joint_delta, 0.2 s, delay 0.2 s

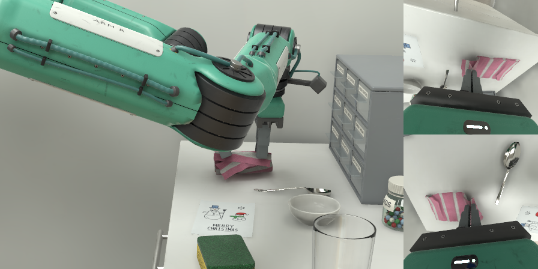R joints 63 37 -62 76 70 -85 -108, 717 -269 57, 11 15 -98, -63 -75 -18, 4. L joints 84 -12 -104 62 -113 62 -140, 662 -225 59, 41 -15 -90, 65 74 18, 2. Torso joints 624. Camera -222 -1052 440, 68 68 -28, 71 -70 2

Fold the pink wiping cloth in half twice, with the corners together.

R494502496500493498513501 L490501500500498482492502
